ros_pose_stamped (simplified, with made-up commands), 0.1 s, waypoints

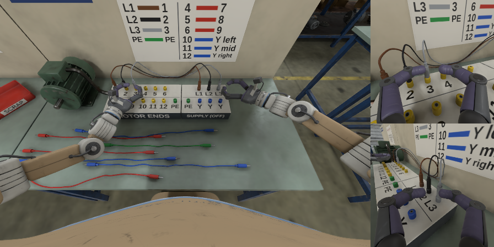R 578 -172 113, 61 78 -12, 79 -62 -2, 22, tips 0 -20 130, 0 19 130. L 579 226 115, 96 -27 1, -27 -96 -3, 23, tips 0 20 130, 0 -19 131. Base. Head 0 57. Camera 90 0 566, 54 0 -84, 0 -100 0
right_pose: {position: {x: 0.5780, y: -0.1719, z: 0.1125}, orientation: {x: -0.676, y: -0.321, z: -0.593, w: 0.296}}
right_gripper: {position: 0.0223}
right_thumb: {thumb_x: 0.0000, thumb_y: -0.0197, thumb_z: 0.1300}
right_index: {index_x: 0.0000, index_y: 0.0192, index_z: 0.1301}
left_pose: {position: {x: 0.5794, y: 0.2263, z: 0.1153}, orientation: {x: 0.695, y: -0.108, z: 0.706, w: 0.085}}
left_gripper: {position: 0.0225}
left_thumb: {thumb_x: 0.0000, thumb_y: 0.0198, thumb_z: 0.1298}
left_index: {index_x: 0.0000, index_y: -0.0193, index_z: 0.1308}
base: {forward: 0.0000, left: 0.0000, turn_left: 0.000}
head: {pan: -0.001, tilt: 0.999}

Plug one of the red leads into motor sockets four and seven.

right_pose: {position: {x: 0.5700, y: -0.1742, z: 0.1149}, orientation: {x: -0.665, y: -0.366, z: -0.566, w: 0.322}}
right_gripper: {position: 0.0221}
right_thumb: {thumb_x: 0.0000, thumb_y: -0.0196, thumb_z: 0.1300}
right_index: {index_x: 0.0000, index_y: 0.0191, index_z: 0.1300}
left_pose: {position: {x: 0.5717, y: 0.2254, z: 0.1171}, orientation: {x: 0.681, y: -0.174, z: 0.701, w: 0.122}}
left_thumb: {thumb_x: 0.0000, thumb_y: 0.0198, thumb_z: 0.1307}
left_index: {index_x: 0.0000, index_y: -0.0192, index_z: 0.1309}
base: {forward: 0.0000, left: -0.0009, turn_left: 0.000}
